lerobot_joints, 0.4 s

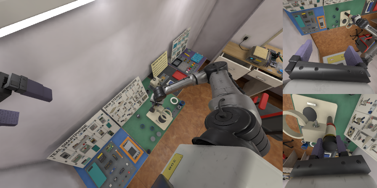R joints 31 69 -74 121 50 -68 125, 309 -338 249, 0 0 -100, 92 38 0, 36. L joints 106 31 -76 97 121 -100 58, 460 83 753, -16 -22 -96, -26 -93 26, 94. Torso joints 604. Base. Camera 203 -47 971, 31 -34 -89, -74 -68 0
{"right_j1.pos": 30.7, "right_j2.pos": 68.8, "right_j3.pos": -74.1, "right_j4.pos": 121.3, "right_j5.pos": 50.0, "right_j6.pos": -67.8, "right_j7.pos": 125.2, "right_grip.pos": 38, "left_j1.pos": 106.0, "left_j2.pos": 30.7, "left_j3.pos": -75.8, "left_j4.pos": 97.1, "left_j5.pos": 120.7, "left_j6.pos": -100.1, "left_j7.pos": 58.1, "left_grip.pos": 100, "t1.pos": 603.7, "forward.pos": 0.0, "left.pos": 0.0, "turn_left.pos": 0.0}

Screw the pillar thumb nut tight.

{"right_j1.pos": 25.8, "right_j2.pos": 68.0, "right_j3.pos": -68.2, "right_j4.pos": 121.1, "right_j5.pos": 49.5, "right_j6.pos": -69.5, "right_j7.pos": 158.9, "right_grip.pos": 54, "left_j1.pos": 106.0, "left_j2.pos": 30.7, "left_j3.pos": -75.8, "left_j4.pos": 97.1, "left_j5.pos": 120.8, "left_j6.pos": -100.1, "left_j7.pos": 58.2, "left_grip.pos": 100, "t1.pos": 603.6, "forward.pos": 0.1, "left.pos": 0.0, "turn_left.pos": 0.0}
